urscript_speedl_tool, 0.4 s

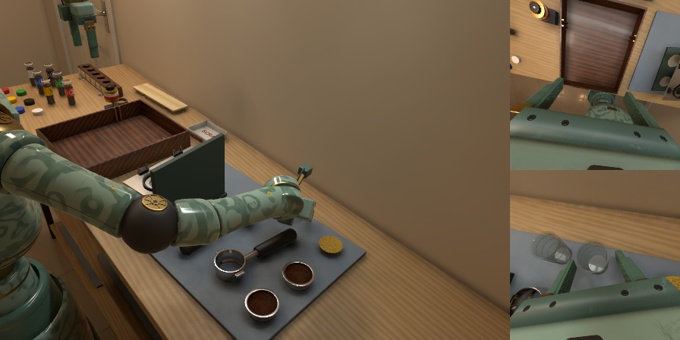R 126 650 777, 24 71 67, 94 1 -34, 72. L -451 357 1092, 0 100 0, 65 0 -76, 110. Base. Camera 694, 2 56 83, 100 -4 0

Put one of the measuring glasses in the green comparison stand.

speedl(in_tool([-0.004, 0.001, 0.005, 0.00, 0.00, 0.00]), a=5) # right
rq_move(88) # right
speedl(in_tool([0.000, 0.000, 0.000, 0.00, 0.00, 0.00]), a=5) # left
rq_move(0) # left
set_base([0.000, 0.000, 0.000])
